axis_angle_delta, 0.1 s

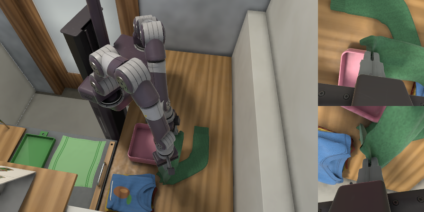R 404 -341 964, 8 -8 -99, 66 75 0, 3. L 376 -168 965, 30 6 -95, 24 -97 2, 3. Base. Camera 525 -672 1957, -23 51 -83, 91 40 -1

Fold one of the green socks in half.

right position: 1.0 1.2 -1.2; rotation: 0.29 -0.95 0.13 0.2; gripper: 0.1
left position: 1.2 1.3 -1.2; rotation: -0.47 -0.83 -0.29 0.1; gripper: 0.0
base: 0.0 0.0 0.0
